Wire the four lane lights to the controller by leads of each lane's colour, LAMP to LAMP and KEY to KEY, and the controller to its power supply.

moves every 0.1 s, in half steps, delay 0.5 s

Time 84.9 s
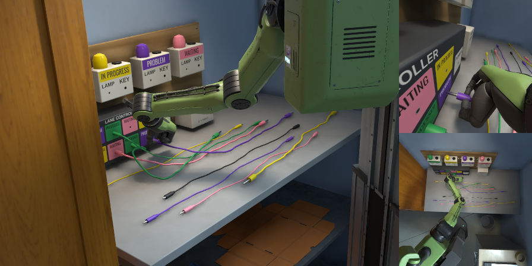C521 R458648618472592527571500571001t517534606i519557608m506545563r490542556e523591568

R489500509498502501500t504524484i505477483
R485500513497502503500
R486500514
R491500511498500501500
hold
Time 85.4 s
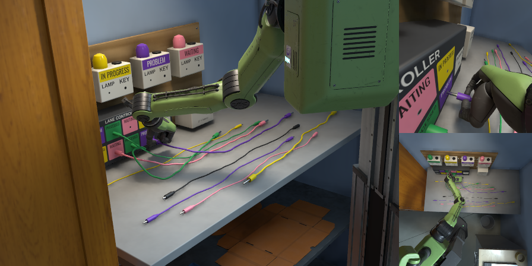C521 R457648618472592527571500571001t517534606i519558608m506545563r490542556e523591568

hold
R491500511498500501500
R486500514
R483498517498500504500
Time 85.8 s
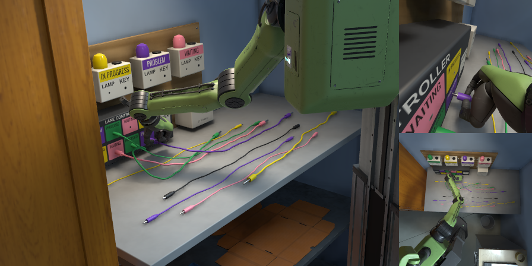C521 R455648620472592526571502570001t516535606i518557608m506545563r490543556e520590567

R481500518
R481500518
R484500516498500501500
hold
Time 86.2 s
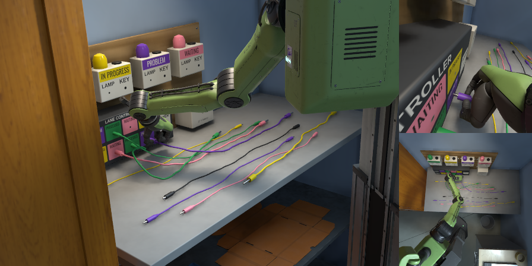C521 R455648620471592525571503570001t516535606i518558608m506545563r490543556e519589567

R489500512500498503500
hold
hold
R495500507500500500500t504519489i504481488
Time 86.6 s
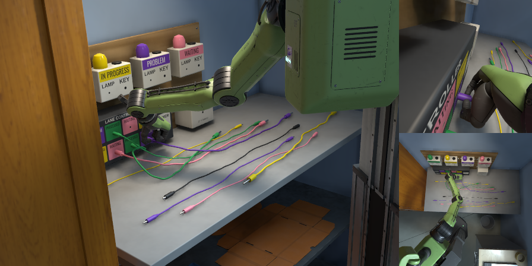C521 R452648622470592524571505570001t515535606i518558608m506545563r490543556e516588567

R501500502502500499500t501507497i501493497
R501502502t500499500i500501500
R500500500t500498500i500502500
R506490495503500497500t500496501i500503500
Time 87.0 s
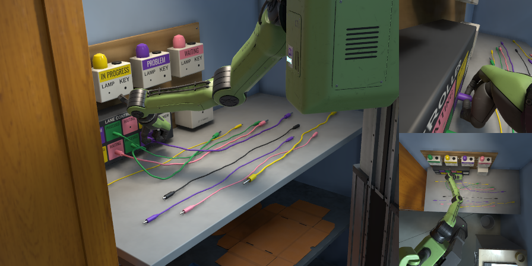C521 R452648622469592525571505570001t515535606i518558608m506545563r490543556e516588566

R512478490505500496500t500495501i500503500
R521472482506502495500t500493500i499508499m500499505r500498504
R528470477509502495500t501496499i499506499m500498507r500499505
R529472476509500495500m500498508r500499505
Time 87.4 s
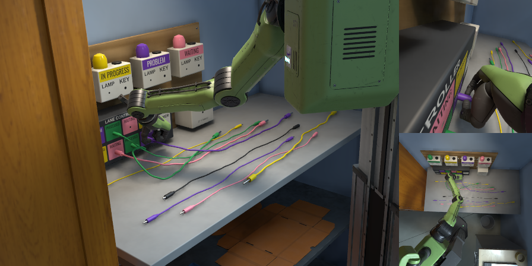C521 R453648622469592525571504570003t515534606i518559609m506545563r490543556e517588567

R525478479507500496500t502500500m500500506r500499506
R514488488m500501504r500499505
Rr500499504
R499500498
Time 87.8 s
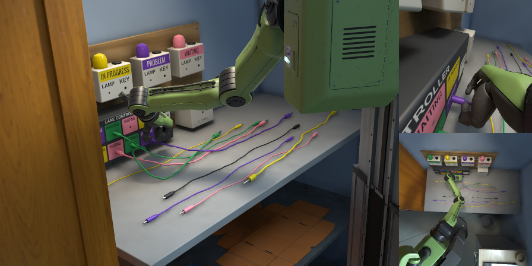C521 R456643619472592529572500569012t515527607i518565608m506544565r490542557e521589568

Rm500500501
Rr500500501
hold
R502498490501494502500
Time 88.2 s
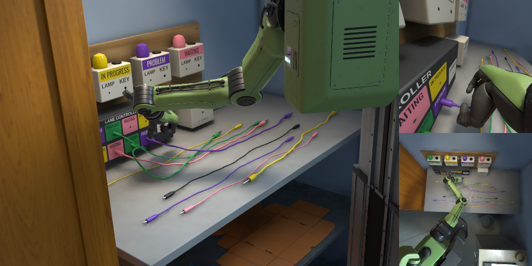C521 R460639616474591533572495569013t517527606i517567608m506544573r490541564e527589571

R506496476505484503500
R512492461507472505500
R515490446507462505500
R517488433504454505500
R518488422501446502500
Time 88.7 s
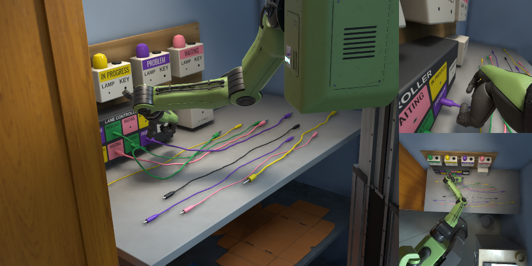C521 R460639616474591533572496569013t517527607i517567608m506544574r490540566e527589571

R521488417500440497500
R520488415500438494500
R517488415499436493500
R516490416499436490500
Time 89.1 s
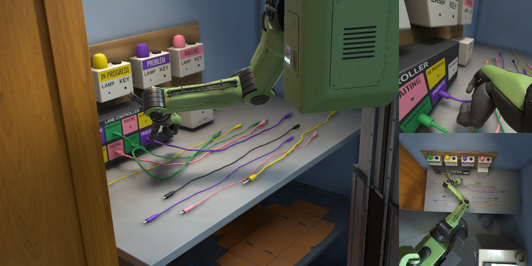C521 R462638608465589531558494581013t517527607i517567608m506544574r490540566e537590574

R517492418501438489500
R517492418501438489500
R517490421499440490500
R515490425499442493500
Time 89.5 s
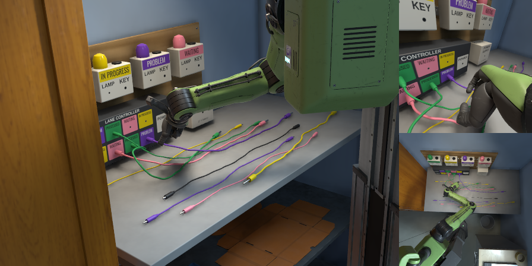C521 R466635591456589515519493598013t517527607i517567608m506544574r490540566e552583581

R514490433495446494500
R515492440492452494500
R516496447489462493500
R515498456491470492500
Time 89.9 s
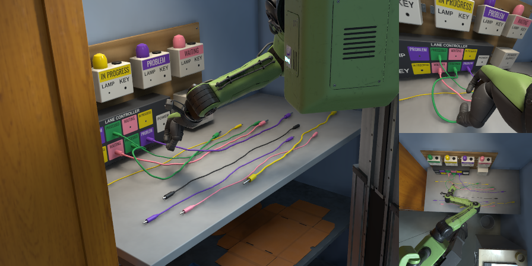C521 R470633573461592496473492596013t517527607i517567608m506544574r490540566e558573587

R511500470492480494500
R507500486
R503500497499498498500
hold
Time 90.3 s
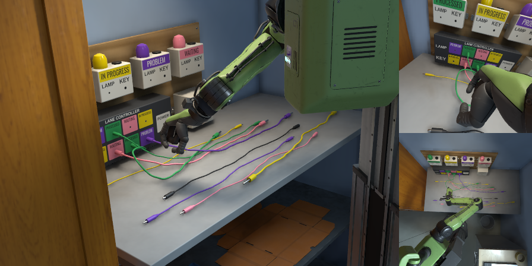C521 R473630560469593482441495580013t517527607i517567608m506544574r490540566e554557594

R498500501
hold
R500504500e500504500
R500516500e500516500
